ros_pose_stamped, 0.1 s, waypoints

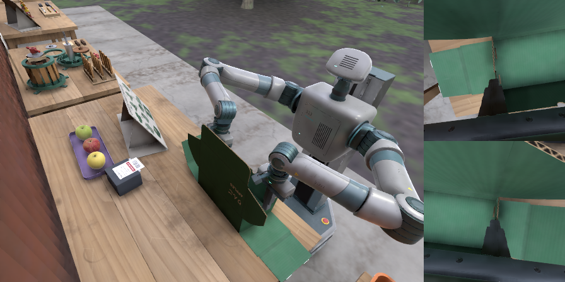R 609 -148 106, 19 0 -98, 1 -100 0, 0. L 569 153 112, 0 0 -100, 0 -100 0, 0. Base. Camera 1055 445 868, -45 -61 -66, -83 56 5
right_pose: {position: {x: 0.6093, y: -0.1479, z: 0.1056}, orientation: {x: 0.996, y: 0.003, z: 0.094, w: 0.000}}
right_gripper: {position: 0.0000}
left_pose: {position: {x: 0.5688, y: 0.1528, z: 0.1123}, orientation: {x: 1.000, y: -0.002, z: -0.001, w: 0.002}}
left_gripper: {position: 0.0000}
base: {forward: 0.0000, left: 0.0000, turn_left: 0.000}

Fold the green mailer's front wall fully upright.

right_pose: {position: {x: 0.6100, y: -0.1479, z: 0.0957}, orientation: {x: 0.996, y: 0.003, z: 0.087, w: 0.000}}
left_pose: {position: {x: 0.5817, y: 0.1462, z: 0.0883}, orientation: {x: 1.000, y: 0.000, z: -0.001, w: 0.000}}
base: {forward: 0.0000, left: -0.0002, turn_left: 0.000}
